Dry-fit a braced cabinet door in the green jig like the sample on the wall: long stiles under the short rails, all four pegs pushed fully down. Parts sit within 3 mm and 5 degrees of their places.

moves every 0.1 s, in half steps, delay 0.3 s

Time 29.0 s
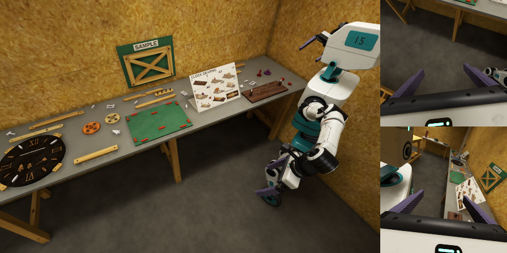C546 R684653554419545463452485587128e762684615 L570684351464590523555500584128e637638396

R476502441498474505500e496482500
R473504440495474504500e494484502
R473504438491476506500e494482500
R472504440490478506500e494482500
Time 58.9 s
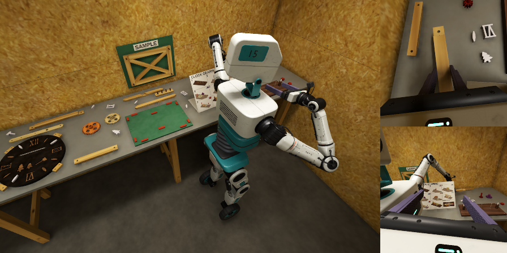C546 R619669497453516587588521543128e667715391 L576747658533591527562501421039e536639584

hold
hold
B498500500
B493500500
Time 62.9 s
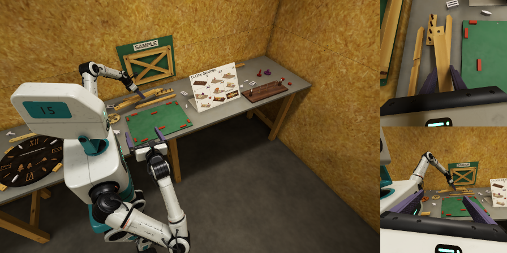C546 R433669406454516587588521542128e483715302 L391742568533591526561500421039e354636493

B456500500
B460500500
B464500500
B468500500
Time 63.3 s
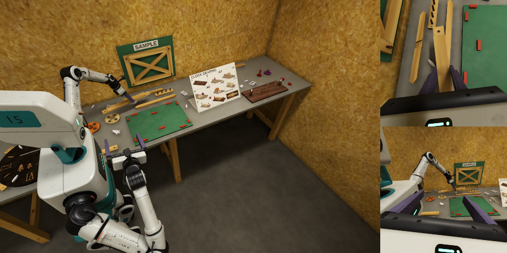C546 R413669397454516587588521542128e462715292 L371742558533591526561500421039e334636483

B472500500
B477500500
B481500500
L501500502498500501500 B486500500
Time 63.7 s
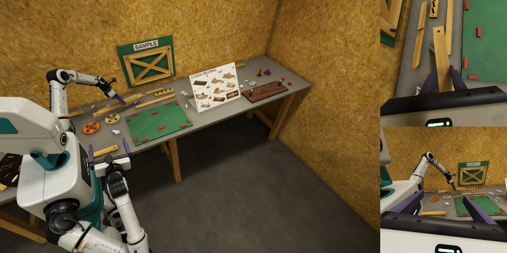C546 R399669390454516587588521542128e448715285 L357742551533591526561500421039e319636476

B491500500
hold
hold
hold
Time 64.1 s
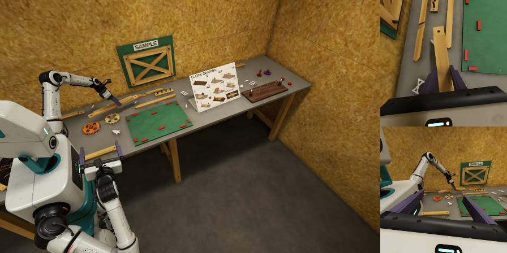C546 R392669387454516587588521542128e440715281 L350742548533591526561500421039e311637473

Le487504501
Le473508502
Le465512503
Le462516502
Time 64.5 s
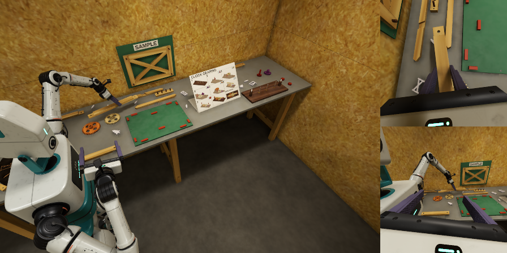C546 R392669387454516587588521542128e439715281 L350742548533591526561500421039e311637473

Le462518502
Le465518503
Le465520503
Le464524502
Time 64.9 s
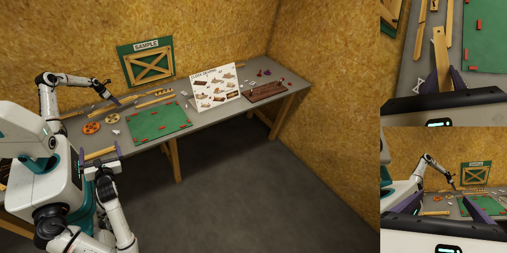C546 R392669387454516587588521542128e439715281 L350742548533591526561500421039e304639473

Le465528503
Le465530503
Le465532503
Le467534503
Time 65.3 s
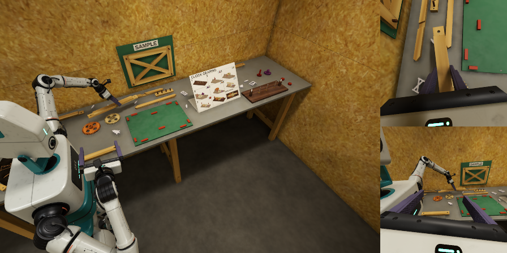C546 R392669387454516587588521542128e439715281 L350742548533591526561500421039e296644474

Le467538505
Le469540504
L502500499e474542504
Le476544503
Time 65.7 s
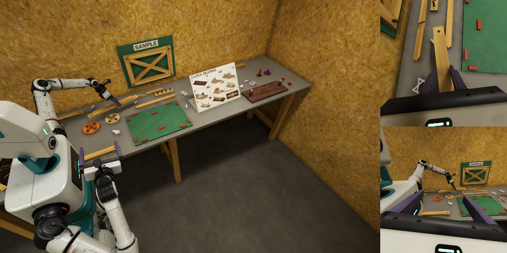C546 R392669387454516587588521542128e439715281 L350742548533591526561500421039e288651474

Le477542503
Le482542503
Le486540503
Le488538503
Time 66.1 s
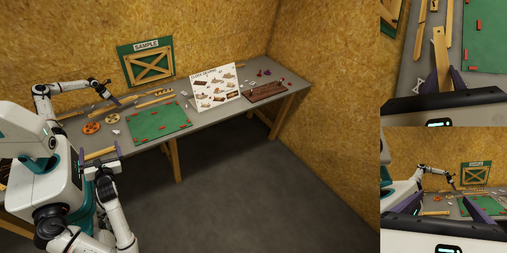C546 R392669387454516587588521542128e439715281 L350742548533591526561500421039e282660475

Le490536502
Le492534501
Le494532502
Le497530503
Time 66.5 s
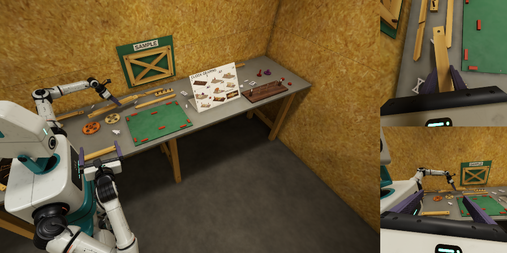C546 R392669387454516587588521542128e439715281 L350742548533591526561500421039e278669476

Le496528501
Le496526500
L502498499e501520504
Le501514502
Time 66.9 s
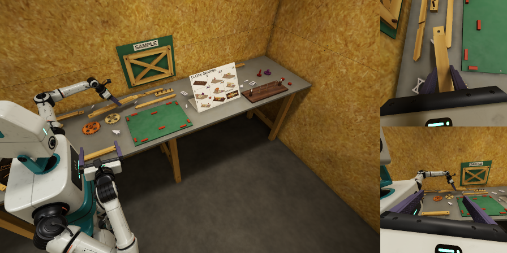C546 R392669387454516587588521542128e439715281 L350742548533591526561500421039e276676476

hold
hold
L530498484500502500500
L563498468500504500500
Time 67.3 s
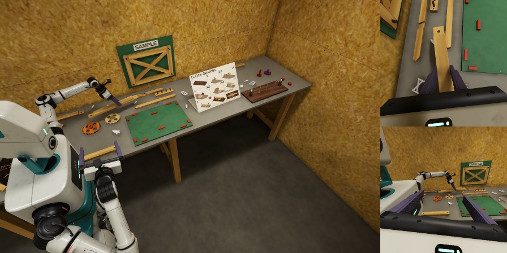C546 R392669387454516587588521542128e439715281 L350742548533591526561500421039e276681476

L584500457501506502500
L593500452500506500500
L596498450499506498500
L596498450500506500500
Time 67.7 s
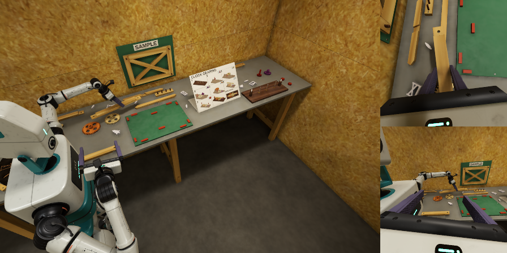C546 R392669387454516587588521542128e439715281 L359742543534591525560500420039e278681478

L596500450500506500500
L595500451500506500500
L595500451500506500500
L597498452501506497500
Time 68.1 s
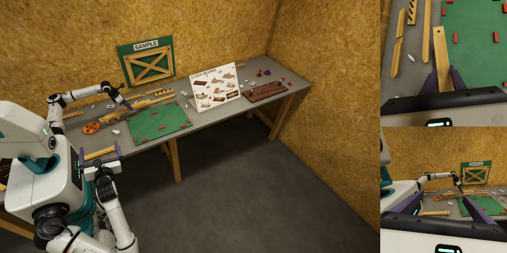C546 R392669387454516587588521542128e439715281 L380742533534591524556500417039e288683483

L595498451499506498500e571506516
L595498451500506500500
L595496453502506499500
L595500451500506500500
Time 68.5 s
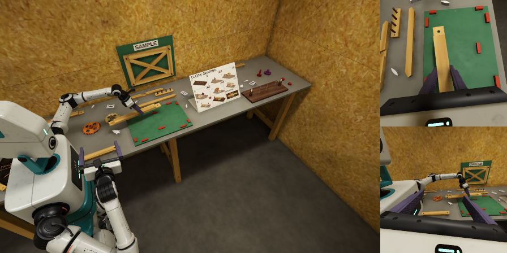C546 R392669387454516587588521542128e439715281 L401743522536591522553500415039e303687487

L595498451
L595498451502504499500
L596500450502506499500
L593504452499506498500
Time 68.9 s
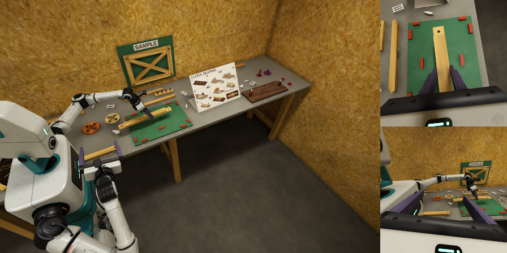C546 R392669387454516587588521542128e439715281 L422742511536591521549500413039e321688489

L582522456499506498500
L566544467
L539560480502502499500
L512564493
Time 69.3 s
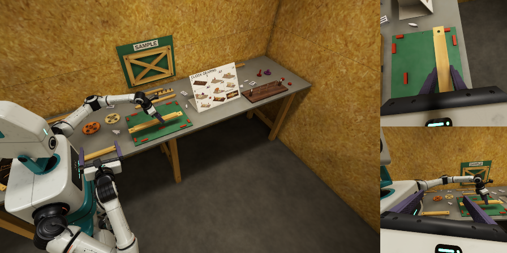C546 R392669387454516587588521542128e439715281 L443743500537591519546500411039e341690486

L498542501
L496514501
hold
hold
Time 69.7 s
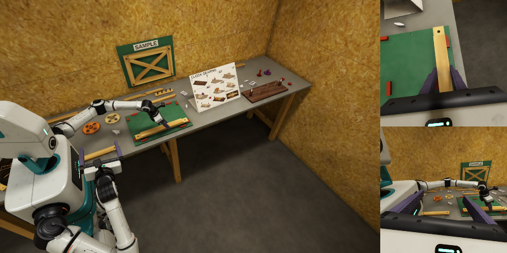C546 R392669387454516587588521542128e439715281 L450756496538591519544501410039e350695482

L501504502
L501506504
L501506502
hold
hold
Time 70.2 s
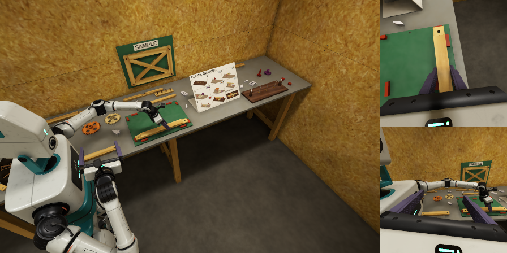C546 R392669387454516587588521542128e439715281 L450757497538590519544501410039e350696482

L500498500
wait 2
L500506500
L500514500
L499516498
L499512498
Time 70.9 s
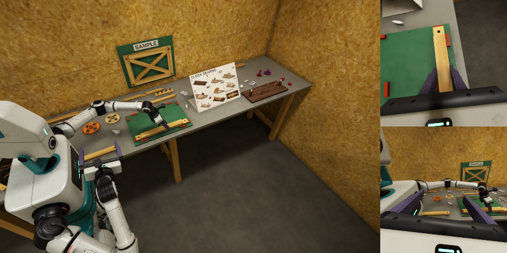C546 R392669387454516587588521542128e439715281 L450758497538591519544501410039e350696482

L499510498
hold
hold
hold
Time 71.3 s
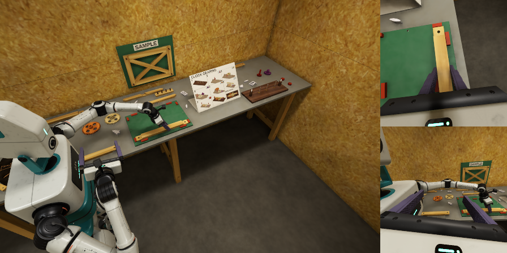C546 R392669387454516587588521542128e439715281 L450760497537591519544501410039e350697482

L500490500
L500478500
L500478500
L499490498
hold
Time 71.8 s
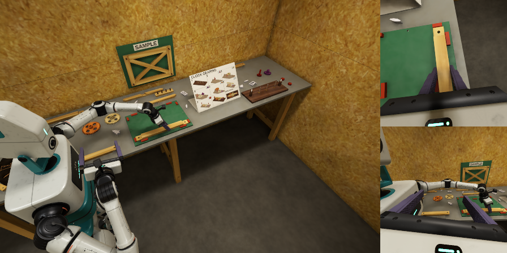C546 R392669387454516587588521542128e439715281 L450759497538591519544501410039e350697482

hold
L499500503502500499500
L499502503503500497500
hold
hold
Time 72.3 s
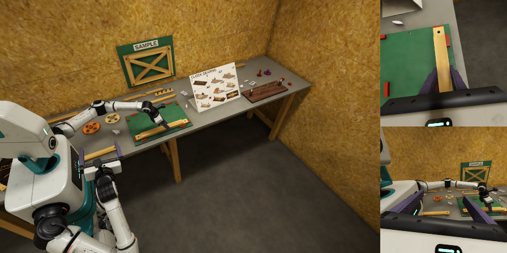C546 R392669387454516587588521542128e439715281 L450757497538590519544501410039e350696482

hold
L502504499
L500510500
L500514500
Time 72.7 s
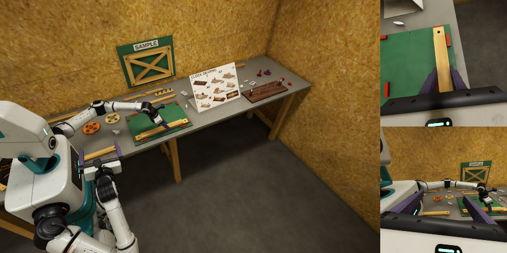C546 R392669387454516587588521542128e439715281 L450758497539590521544501410039e349696482

L500512500
L499510498
L499506498
Le499494503
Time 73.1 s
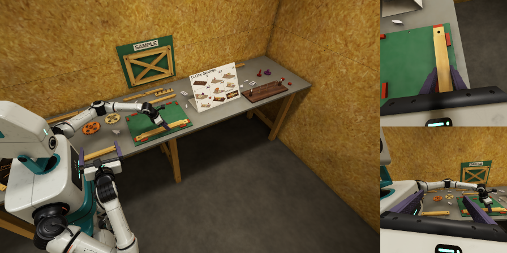C546 R392669387454516587588521542128e439715281 L450760497539590520544501410039e349697482

L500504500
hold
hold
L498486501
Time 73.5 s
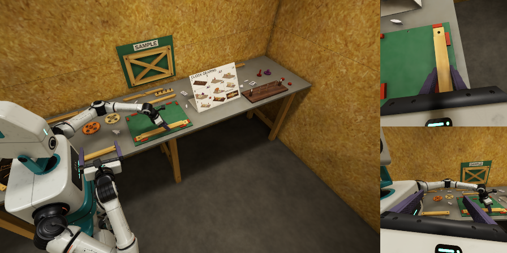C546 R392669387454516587588521542128e439715281 L451760497539590520544501410039e350697482

L497472499
L499476498
hold
hold
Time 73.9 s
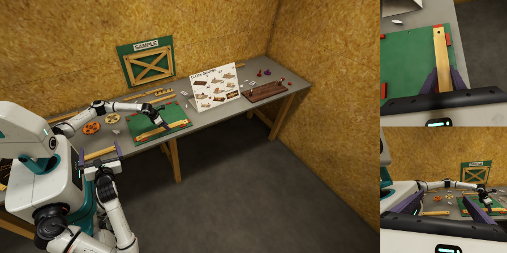C546 R392669387454516587588521542128e439715281 L450759497539590521544501410039e349696482

hold
L502500499
L502502499501500497500
hold
L500500500
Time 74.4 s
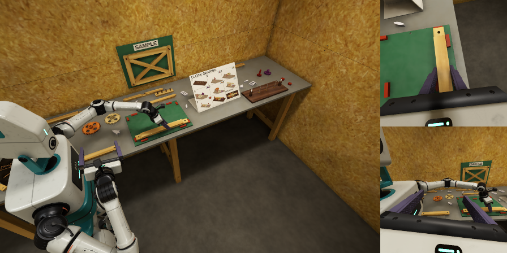C546 R392669387454516587588521542128e439715281 L450757497539590521544501410039e349695483

hold
hold
L500506500
L500512500
L500514500
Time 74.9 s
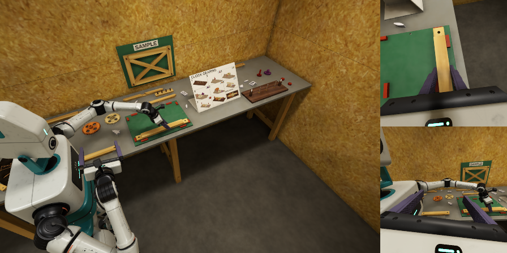C546 R392669387454516587588521542128e439715281 L451758497540589521544501410039e349695483

L500512500
L497510499
L497506499
hold
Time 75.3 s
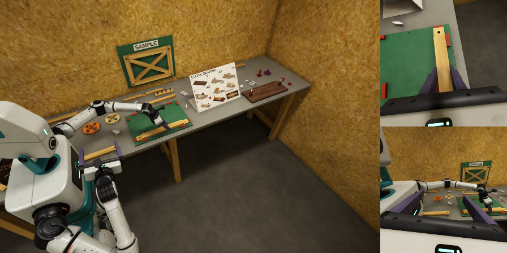C546 R392669387454516587588521542128e439715281 L451760497540589521544501410039e349696482

hold
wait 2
L498500501499500498515
hold
L500500500500500500500
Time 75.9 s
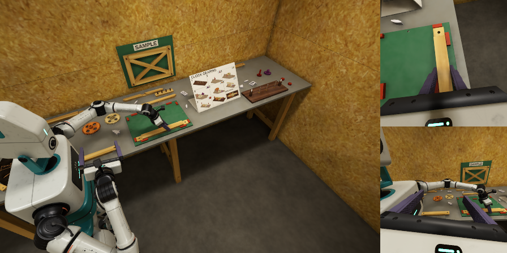C546 R392669387454516587588521542128e439715281 L451761497540589521544501410039e349697482

hold
L499500498
hold
hold
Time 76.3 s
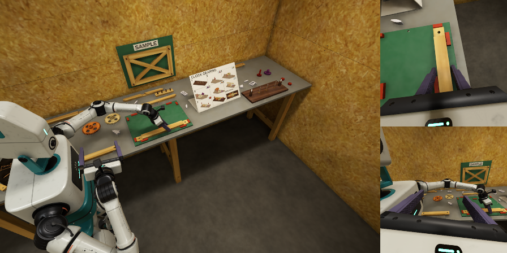C546 R392669387454516587588521542128e439715281 L451761497540589520544500410054e349697482

hold
L500464500
L496428501
L478414509
L453424517
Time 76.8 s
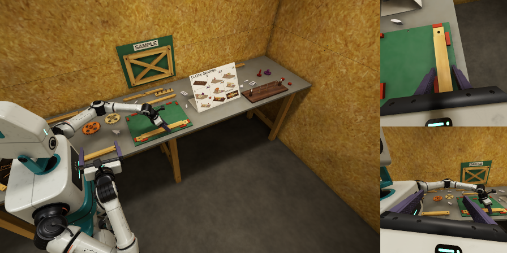C546 R392669387454516587588521542128e439715281 L450761497540589521544501410054e348697483

L427452527
L408482533
L398498535
L396502536
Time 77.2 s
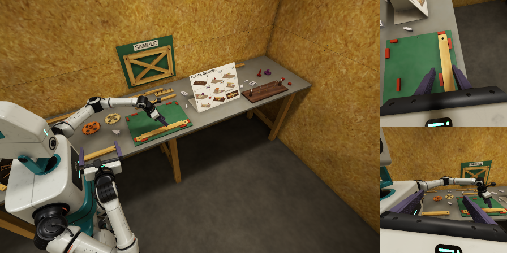C546 R392669387454516587588521542128e439715281 L445745499541589521544501410054e343691485

L397504538
L398502537498500501503
L398502535
L396500536
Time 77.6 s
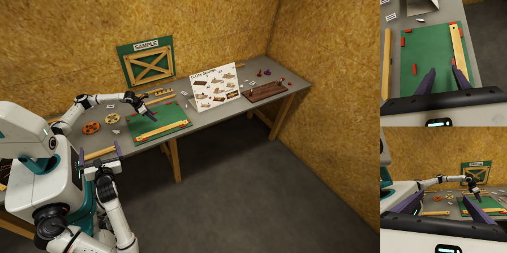C546 R392669387454516587588521543128e439715281 L424742506541589521544501410054e322689489

L396500536
L398500537
L398502537
L398502535
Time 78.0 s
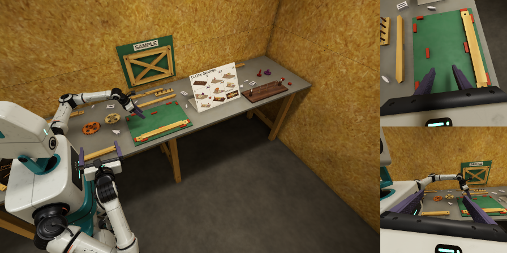C546 R392669387454516587588521543128e439715281 L401742515541589521544500410057e300687487

L396500536
L396500536501500502503
L398500537e446492462
L398500537
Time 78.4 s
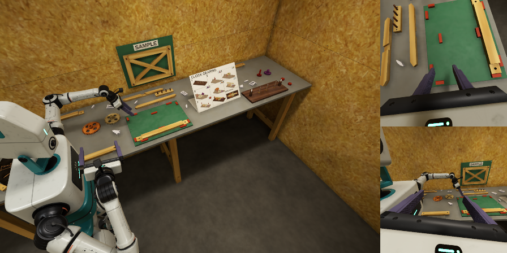C546 R392669387454516587588521542128e439715281 L378742523541589520544500410057e282682480

L397502538
L396502536
L398500535
L397500538
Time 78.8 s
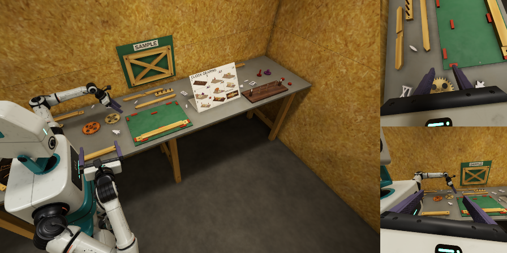C546 R392669387454516587588521542128e439715281 L355742531541589521544501410057e269679471

L397500538e481506480
L398500535e485512484
L398502535
L398500535
